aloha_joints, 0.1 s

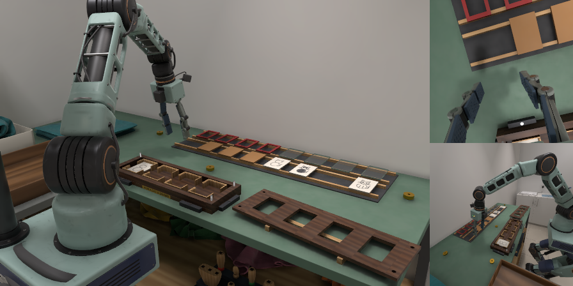R joints -33 39 -3 78 -5 53 33, 584 296 88, 20 0 -98, 0 -100 0, 70. Torso joints 258. Base. Camera -336 -601 512, 73 58 -35, 61 -79 -3
[-0.569, 0.678, -0.052, 1.368, -0.082, 0.924, 0.575, 0.51, 0.258, 0.000, 0.000, 0.000]

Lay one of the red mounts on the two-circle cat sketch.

[-0.552, 0.771, -0.067, 1.217, -0.102, 0.909, 0.563, 0.51, 0.258, 0.000, 0.000, 0.000]
